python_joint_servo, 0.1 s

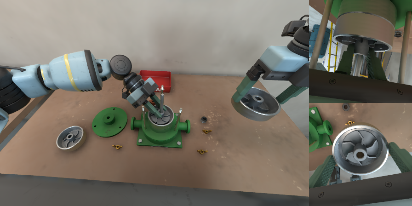R joints 148 56 -97 119 -66 98 -117, 407 -255 266, 0 0 -100, 0 -100 0, 102. L joints 113 32 -94 95 136 -60 107, 440 -3 136, -40 -69 -60, 87 -50 -1, 25. Torso joints 403. Base. Camera 192 5 483, 64 4 -77, 6 -100 0
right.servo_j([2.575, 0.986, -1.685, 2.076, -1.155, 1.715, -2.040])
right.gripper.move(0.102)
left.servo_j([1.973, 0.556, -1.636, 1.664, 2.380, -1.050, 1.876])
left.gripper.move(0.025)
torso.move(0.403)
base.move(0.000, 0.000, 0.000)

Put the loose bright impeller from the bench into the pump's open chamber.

right.servo_j([2.578, 0.984, -1.683, 2.074, -1.152, 1.718, -2.039])
right.gripper.move(0.085)
left.servo_j([1.951, 0.556, -1.641, 1.659, 2.367, -1.042, 1.861])
left.gripper.move(0.010)
